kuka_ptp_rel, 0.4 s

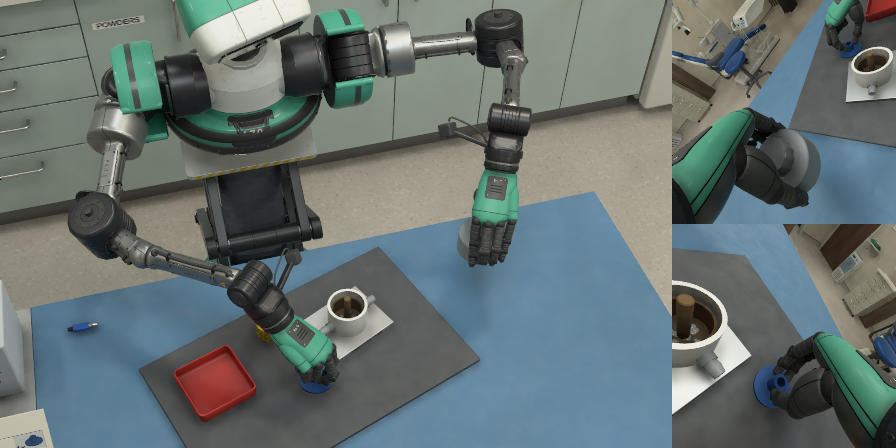R joints 87 23 -70 75 71 -62 3, 637 5 894, 0 1 -100, 69 72 1, 15, tips 15 31 124, 24 62 126, 6 60 125, -10 43 56, -22 42 51. L joints 142 81 -116 106 102 -64 -3, 519 337 1014, 0 -1 -100, -89 46 -1, 79, tips 15 1 125, 21 -97 127, 4 -89 126, -12 -92 122, -27 -93 108. Torso joints 188. Base. Camera 1546 -167 2294, -65 15 -74, 24 97 -1

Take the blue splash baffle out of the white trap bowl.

R: PTP_REL {A1 0.06, A2 -0.07, A3 0.05, A4 -0.14, A5 0.04, A6 -0.04, A7 -0.09}
R: GRIP(27.6)
R: SET_thumb({thumb_x -0.3, thumb_y -6.4, thumb_z 0.2})
R: SET_index({index_x 0.2, index_y 8.1, index_z -0.2})
R: SET_middle({middle_x 0.0, middle_y 8.4, middle_z 0.3})
R: SET_ring({ring_x -0.3, ring_y 0.6, ring_z 2.7})
R: SET_little({little_x -0.4, little_y -2.0, little_z 3.2})
L: PTP_REL {A1 0.03, A2 0.04, A3 0.02, A4 0.05, A5 -0.02, A6 -0.03, A7 0.03}
L: GRIP(64.1)
